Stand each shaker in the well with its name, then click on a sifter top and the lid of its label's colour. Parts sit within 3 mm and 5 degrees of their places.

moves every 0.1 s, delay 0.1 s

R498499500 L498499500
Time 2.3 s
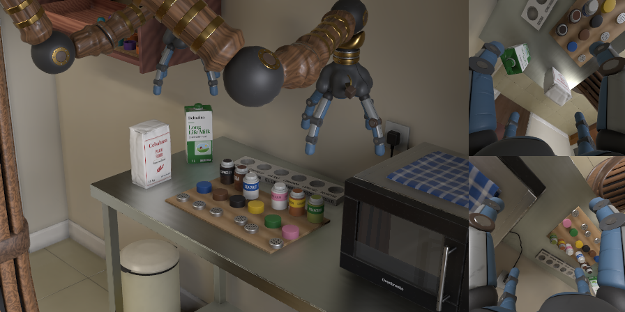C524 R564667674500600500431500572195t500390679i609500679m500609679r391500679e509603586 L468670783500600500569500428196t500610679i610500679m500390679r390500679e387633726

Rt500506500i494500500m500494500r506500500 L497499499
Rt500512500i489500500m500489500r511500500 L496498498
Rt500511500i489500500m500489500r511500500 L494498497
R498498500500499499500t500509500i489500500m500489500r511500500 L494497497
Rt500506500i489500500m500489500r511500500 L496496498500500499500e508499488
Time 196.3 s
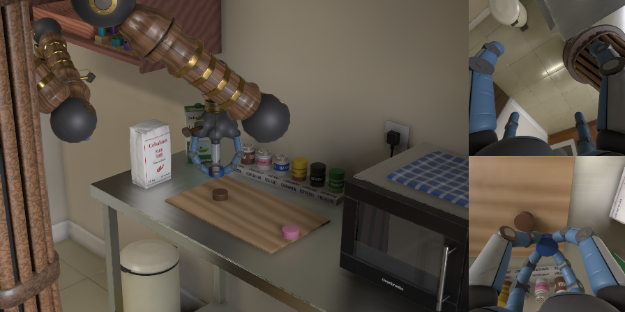C524 R491726758500600500500500600036t500473677i528500677m500528677r472500677e518650657 L373703777500600500586500449196t500610679i610500679m500390679r390500679e406661683

R541485517500497500500
R541486517500497500500
R542487517500497499500
R542488517500497499500e509480516
R542490517501497500500e508480517
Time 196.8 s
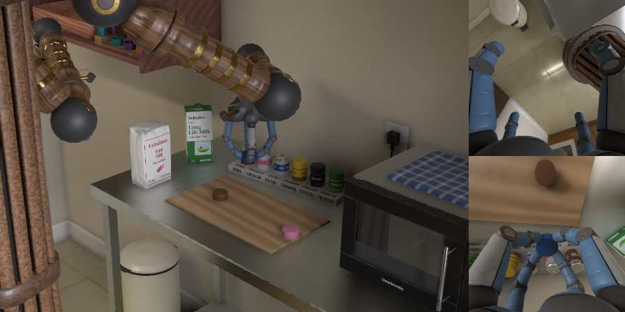C524 R515718768500600499494501600036t500473677i528500677m500528677r472500677e525640664 L373703777500600500586500449196t500610679i610500679m500390679r390500679e406661682

R542492517501498499500
R538496515501498499500
R529502512
R518507507
R507507503
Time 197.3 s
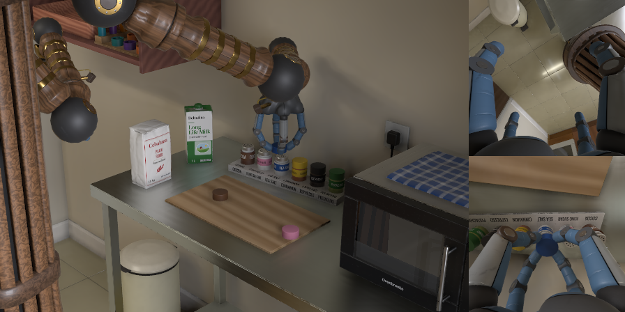C524 R535717776499600500490500599036t500473677i528500677m500528677r472500677e527632672 L373703777500600500586500449196t500610679i610500679m500390679r390500679e406661682

hold
R499499499
hold
hold
R499503499
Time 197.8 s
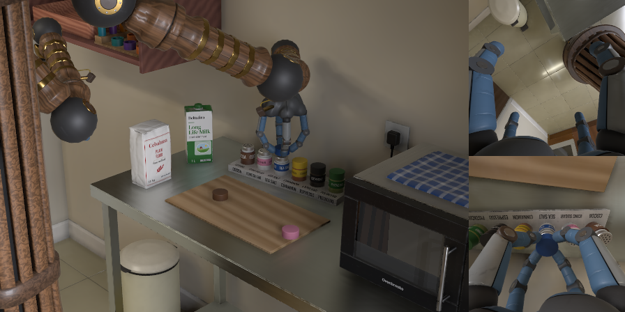C524 R537719777500600500490500599036t500473677i528500677m500528677r472500677e526632673 L373703777500600500586500449196t500610679i610500679m500390679r390500679e406661682

R499506499
R498508499
R498508499
R498509499i470499482m501470483r530499483
R498510499
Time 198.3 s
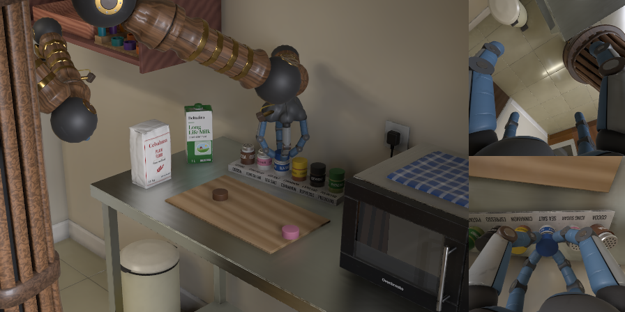C524 R537723776500600500490500599036t500473677i528500677m500528677r472500677e525633674 L373703777500600500586500449196t500610679i610500679m500390679r390500679e406661683

R498512499e496502508
R499514499e496501508
R499517499i469500482m500469482r530500482
hold
R498509499499500500500
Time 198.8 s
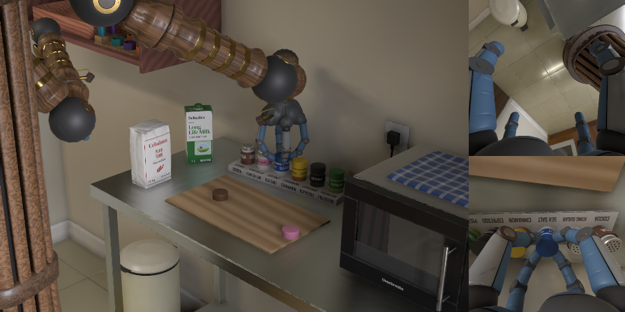C524 R537725777500600501490499599036t500473677i528500677m500528677r473500676e524633675 L372703776500600500586500449196t500610679i610500679m500390679r390500679e406661682

R498501499
R498500499
hold
hold
hold
